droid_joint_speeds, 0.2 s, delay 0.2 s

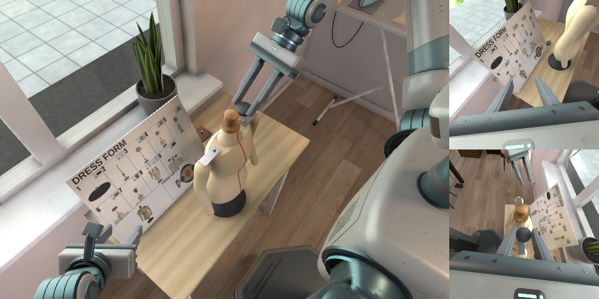R joints 135 48 -118 130 -55 39 -13, 462 -69 413, 12 63 -77, 98 -18 1, 41. L joints 90 85 -90 129 -82 48 -12, 513 321 268, 41 -53 -74, -79 -61 0, 60. Torso joints 685. Base. Camera 194 383 948, 34 -48 -81, -79 -62 4

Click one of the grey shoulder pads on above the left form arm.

[0.00, 0.00, 0.00, 0.00, 0.00, 0.00, 0.01, 0.99, 0.00, 0.00, 0.00, 0.00, 0.00, 0.00, 0.00, 0.53, 0.000, 0.000, 0.000, 0.00]
